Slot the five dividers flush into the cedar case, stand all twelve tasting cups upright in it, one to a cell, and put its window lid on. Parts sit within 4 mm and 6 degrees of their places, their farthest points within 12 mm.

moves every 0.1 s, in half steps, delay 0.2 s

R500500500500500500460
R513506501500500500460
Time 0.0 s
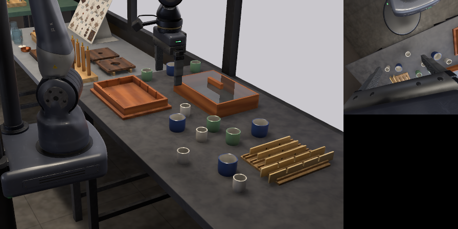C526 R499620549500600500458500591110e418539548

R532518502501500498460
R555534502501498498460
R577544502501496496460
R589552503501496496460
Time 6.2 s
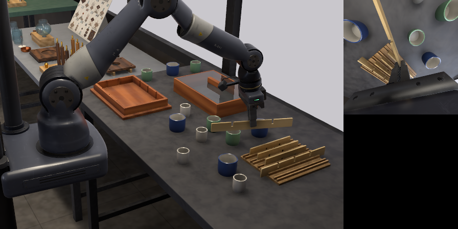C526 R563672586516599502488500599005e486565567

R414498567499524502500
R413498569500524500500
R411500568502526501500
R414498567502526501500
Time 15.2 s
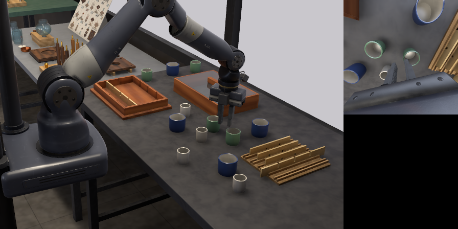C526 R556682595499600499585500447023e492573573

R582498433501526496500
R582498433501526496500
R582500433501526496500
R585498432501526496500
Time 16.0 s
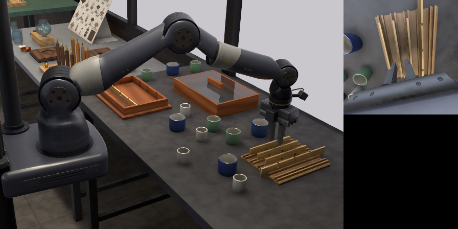C526 R590682568503600502561500421023e510598558

R528508477501508498500
R510506491501504498500
R501500496
hold
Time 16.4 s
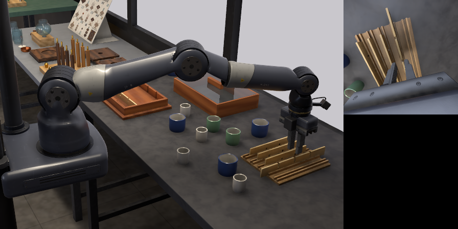C526 R599683561504600502552500415023e514611554

hold
hold
R497502501
R498516499
R498532499
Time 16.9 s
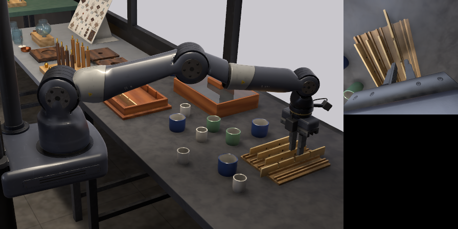C526 R599684560504600503552500414023e514610554

R499536497
R498532499
R498522499
R498510499
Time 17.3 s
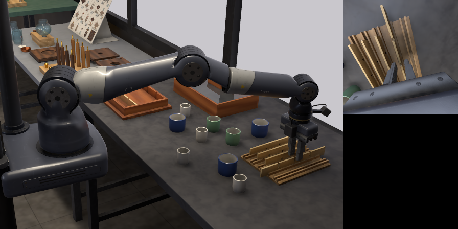C526 R600690560504600502552500414023e515614554

hold
hold
R498498499500500500478
hold
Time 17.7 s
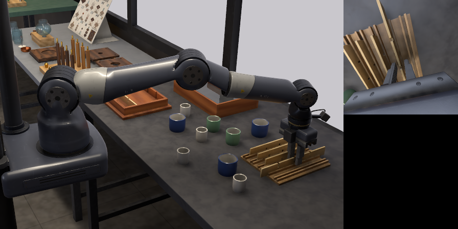C526 R600692560504600503552500414023e515615554

hold
hold
hold
hold
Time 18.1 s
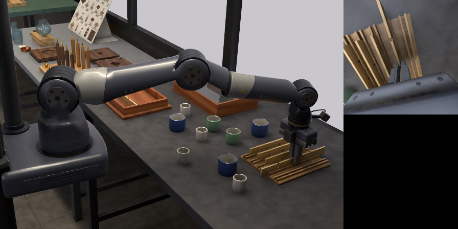C526 R600692560504600502552500414005e515615554

hold
R498486499
R498468499
R498448499
R497434501
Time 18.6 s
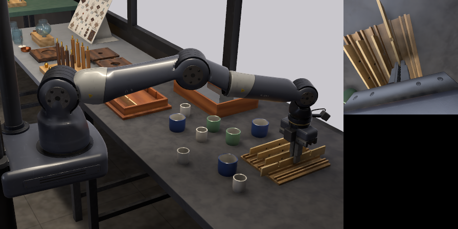C526 R600688560504600502552500414005e515614554

R485432511500496500500
R465436529500488500500
R444452549500482500500
R427476566500476500500
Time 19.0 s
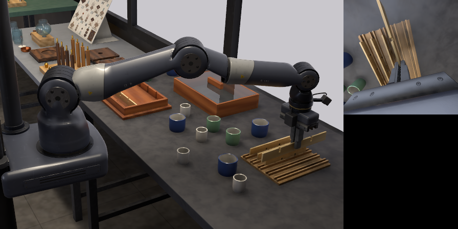C526 R595675564504600503557500418005e511601556

R420494574500474500500
R418500573500474500500
R418500573499474502500
R418498573499472502500
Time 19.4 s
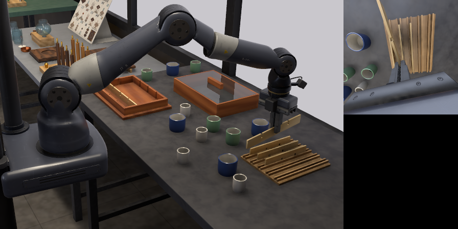C526 R578674580504600503571499430005e501582563

R418498573500472500500
R418498573502474501500
R418498573502474501500
R418498573500474500500
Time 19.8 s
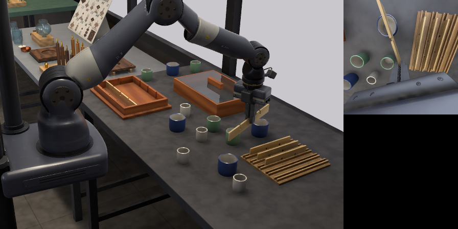C526 R563674594503600504583499444005e492572570

R418498571499472502500
R418498571499472502500
R418498573502474501500
R418498573502474501500
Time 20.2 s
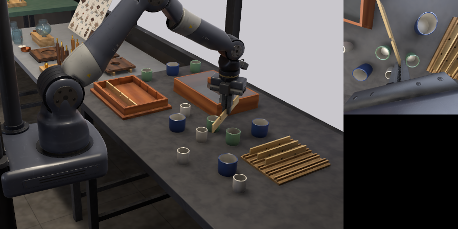C526 R546674610502600503593500462005e483566578

R420498572500474500500
R418498571500472500500
R418500573500472500500
R418500571502474501500
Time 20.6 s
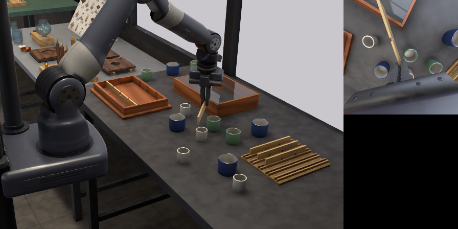C526 R529674626501600504598499481005e474563585

R418498573502474501500
R418498571502474501500
R418498571500474500500
R419498569499472502500
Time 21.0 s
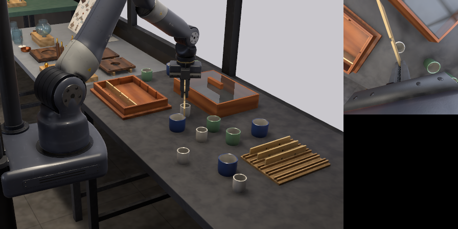C526 R511674643501600504600499501005e466562593

R418498571499472502500
R418498571502474501500
R421498570502474501500
R421500570502474501500
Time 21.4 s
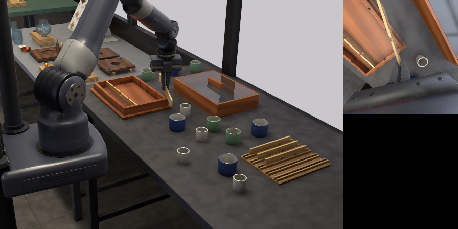C526 R492674661499600504597500524005e458563601

R418500571500474500500
R418498571502474501500
R424506567502474501500
R434520558502476501500
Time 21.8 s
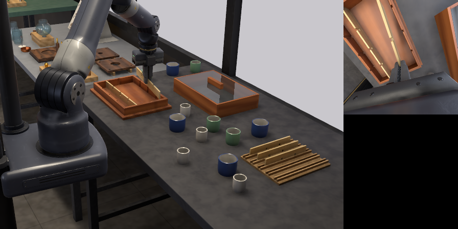C526 R475674677498600504591500543005e450567609

R452532541500484500500
R476536518500492500500
R492526503
hold
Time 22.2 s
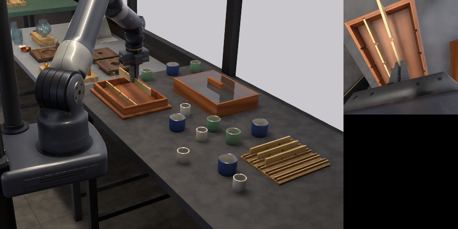C526 R466681684498600503585500552005e446573616

R501500498
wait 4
R499500497
R498506495
R498510493
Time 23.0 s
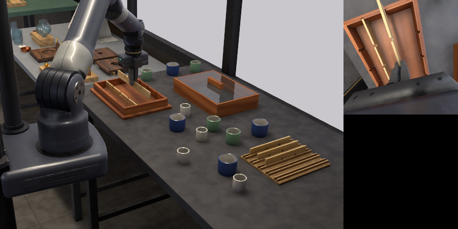C526 R466682684498600504586500552005e446574617

R500508496
R501504498
R503502499
R504502500
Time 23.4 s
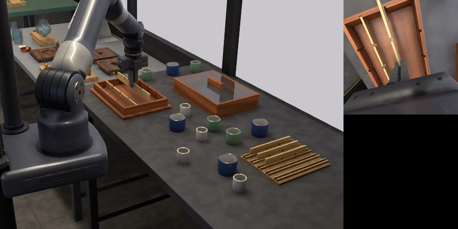C526 R466684684498600504585500552005e446574617

R506502500
R506504500
R503502499
R499504497502500501500
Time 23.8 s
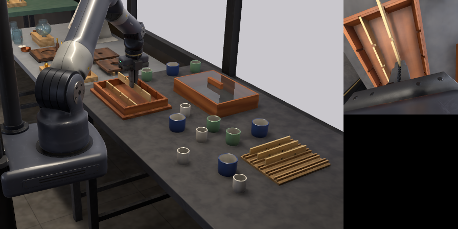C526 R467684684498600503586500552005e447575618

R499510497
R499514497
hold
R501506498
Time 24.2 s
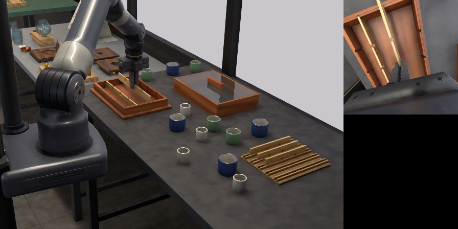C526 R467685684497600504586500552005e447576618

hold
hold
hold
R499504497
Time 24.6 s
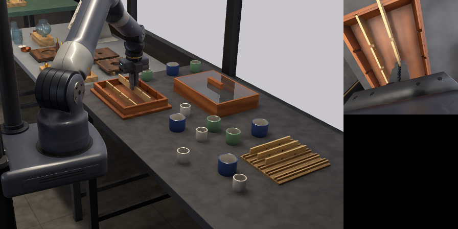C526 R467686684497600504586500552005e447576618

R501516498
R501526498
R501528498
R501522498
R501514498
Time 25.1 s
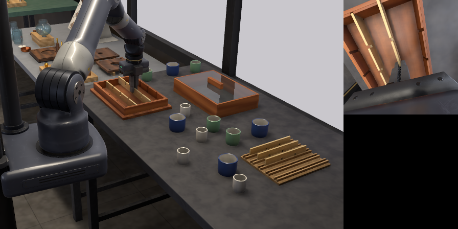C526 R467690684497600504586500552005e448578620

hold
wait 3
R499508497500500500518
R499504497
R501500498
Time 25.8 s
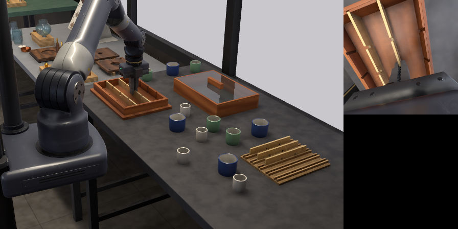C526 R467691684497600504586500552007e448579620

hold
R501488498
R499466497
R506446491500502500500
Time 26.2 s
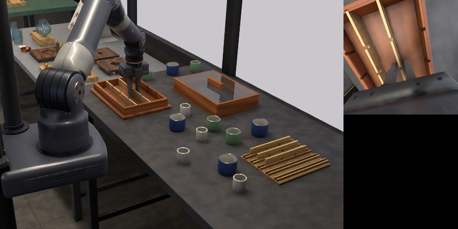C526 R467691684497600504586500552023e448579620

R532454467500512500500
R563474443498522499500
R580490428498526499500
R583496425500528500500
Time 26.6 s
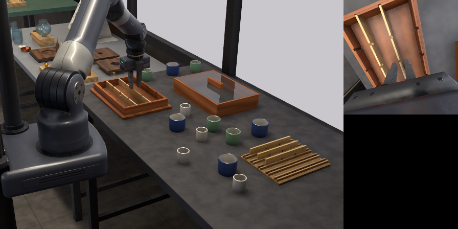C526 R471683680498600504589500546023e450572614

R584500421500530500500
R584500423498530499500
R584498423498530499500
R584498421498530499500
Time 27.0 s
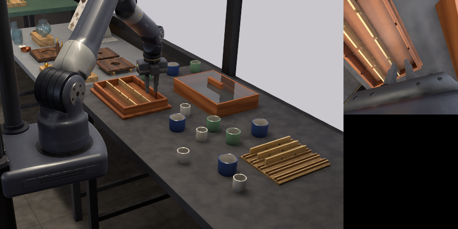C526 R489682664498600504596501526023e459568606

R584498421498530499500
R584500421498528499500
R584498421499528497500
R584498423499530497500
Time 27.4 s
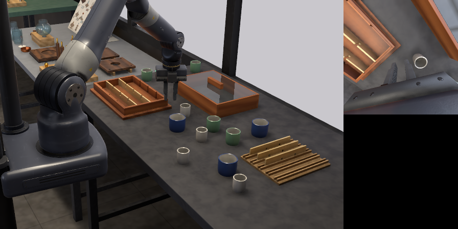C526 R507682647499600503600501504023e469567597

R584498423500530500500
R584500423500530500500
R584500421498530499500
R584498421498528499500
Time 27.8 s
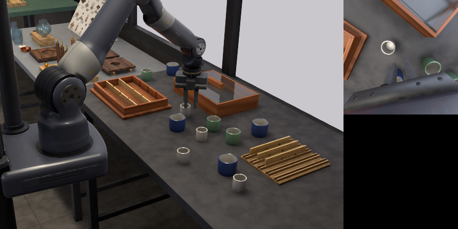C526 R526682631500600503598501482023e478568589

R584498423498528499500
R582498422498530499500
R584500421498530499500
R582500422500530500500
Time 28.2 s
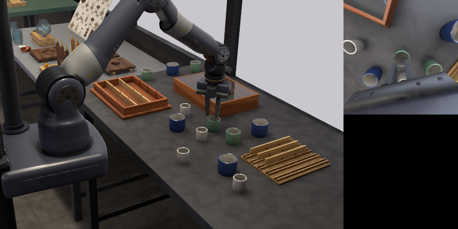C526 R546682612500600501591500458023e487572581

R581498424500528500500
R582498422498528499500
R582500422498530499500
R584500423500530500500
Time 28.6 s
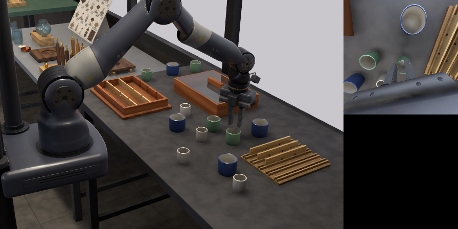C526 R562682598500600501581501442023e496579573

R584498423500528500500
R581498424498528499500
R578500427498528499500
R571500433500526500500
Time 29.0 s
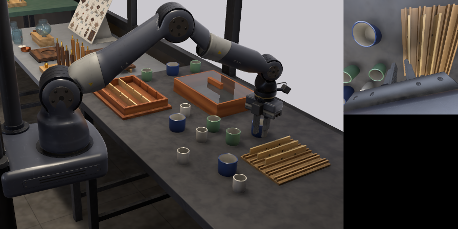C526 R583682579500600500564500423023e506591564

R551504451500520500500
R531506471499512497500
R513504488
hold
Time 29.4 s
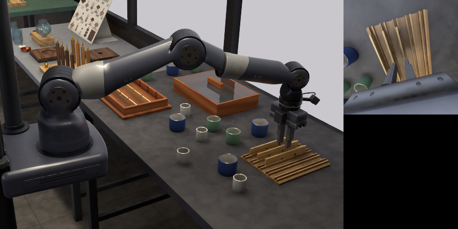C526 R594683568499600500553501415023e512606559

hold
hold
hold
hold
hold
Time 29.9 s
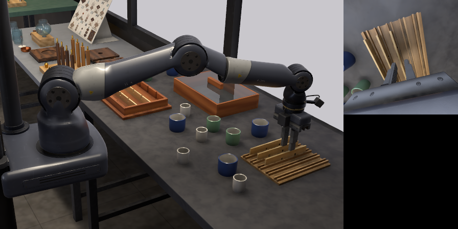C526 R595684568500600500552500414023e513607559

R498502499
R498516499
R496530500499500502500
R496536500
R498530499
R498520499
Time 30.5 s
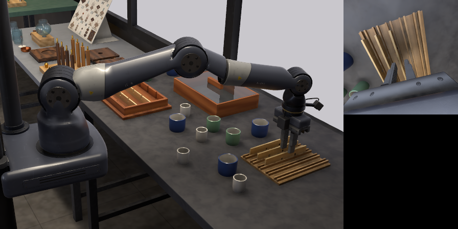C526 R594688568499600499552500414023e513610559

R498510499
hold
hold
R498498499500500500478
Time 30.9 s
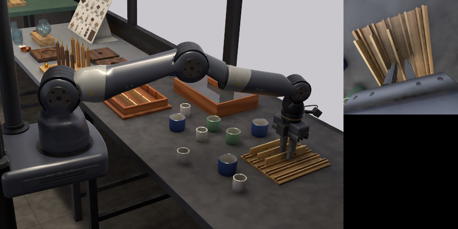C526 R594692568499600499552500414023e514612559

hold
hold
hold
hold
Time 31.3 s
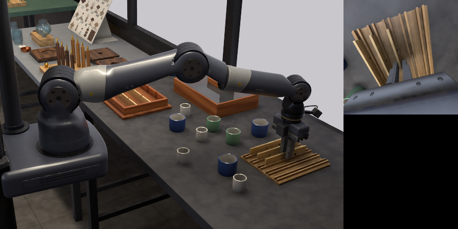C526 R595692568499600499552500414005e514612559

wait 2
R498486499
R498468499
R498448499
R498436499
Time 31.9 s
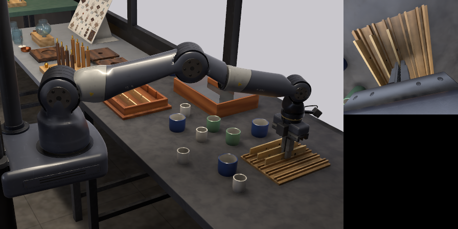C526 R595691568499600499552500414004e513610559

R486442509500492500500
R466458526500478500500
R452476539500468500500
R446490545500464500500
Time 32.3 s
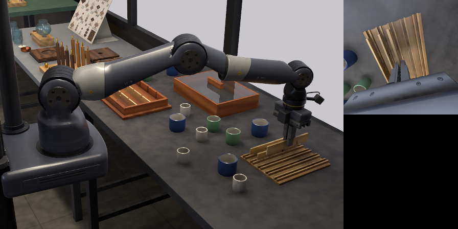C526 R591678570499600499558500419004e510600560

R443498547500464500500
R443498547500464500500
R443498547502462501500
R443498547502462501500
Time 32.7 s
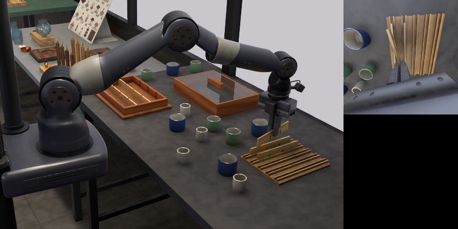C526 R580677580500600499578500437004e503587565

R443498547500462500500
R441498546500462500500
R441498546500464500500
R443498547500464500500
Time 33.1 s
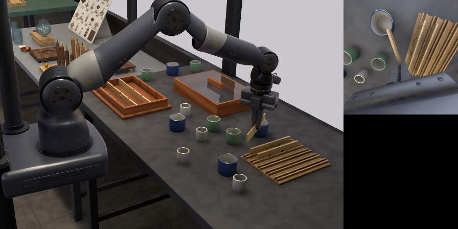C526 R568677591500600499593500462004e497578570

R443498547500462500500
R443498547499462502500
R444498545501462503500
R443498547502462501500
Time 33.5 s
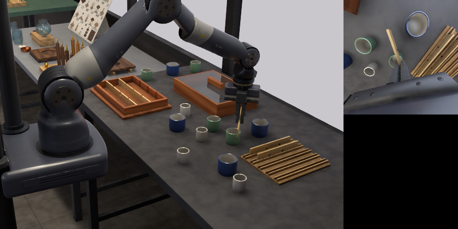C526 R557677600500600499599500486004e490572575

R441498546500462500500
R443498547500464500500
R444498545500464500500
R444498545500462500500
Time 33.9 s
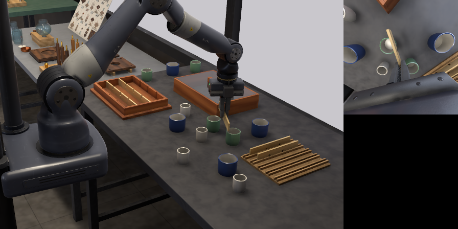C526 R544677611500600499598500517004e484568580

R443498547500462500500
R444498545502464501500
R444498545502464501500
R441498546500462500500
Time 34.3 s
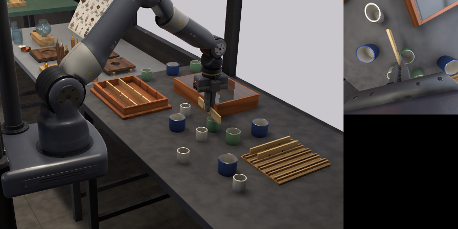C526 R532677622500600499590500544004e478566585

R443498547500462500500
R444498545500462500500
R444498545502462501500
R444498545502462501500
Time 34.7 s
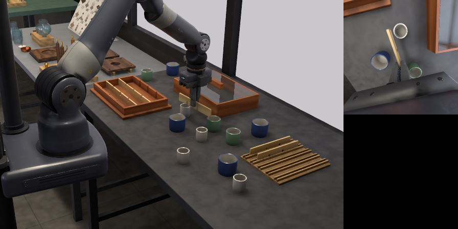C526 R520677632501600499573500568004e472564590

R444498545499464502500
R444498545500464500500
R443500547500462500500
R443498547500462500500
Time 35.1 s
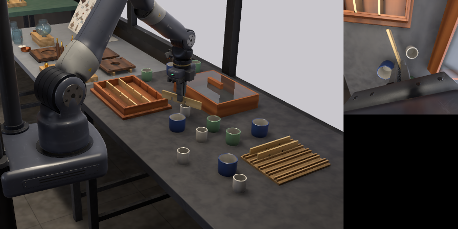C526 R510677641500600499555501584004e466563595

R444498545500464500500
R444498545502462501500
R444498545502462501500
R444498545500464500500
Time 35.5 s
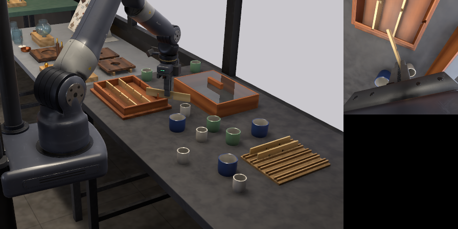C526 R496677653501600500525500597004e460564600

R444498545500462500500
R444498545500462500500
R444498545499462502500
R444498545499462502500
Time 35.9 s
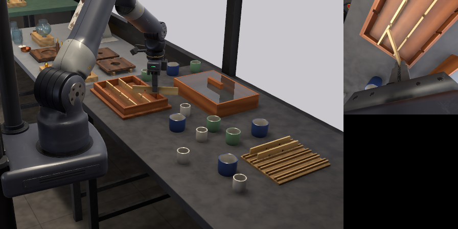C526 R484677663501600499497501600004e454565606

R444500545502462501500
R444498545502464501500
R444498545500464500500
R444500545500464500500
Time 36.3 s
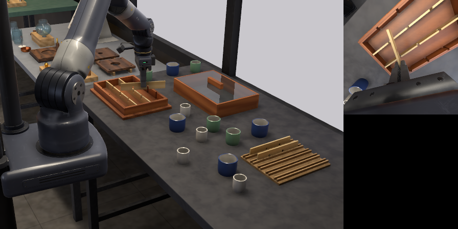C526 R474677672501600500473501596004e448568611

R454508536502470501500
R473520520502480501500
R488520508
R495510502500498500500
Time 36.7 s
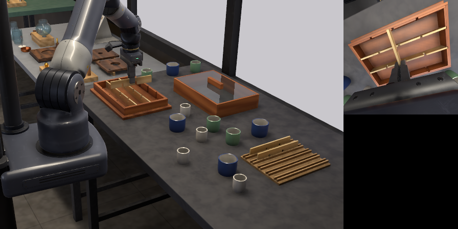C526 R463679681501600500450501587004e444571616

hold
hold
hold
hold
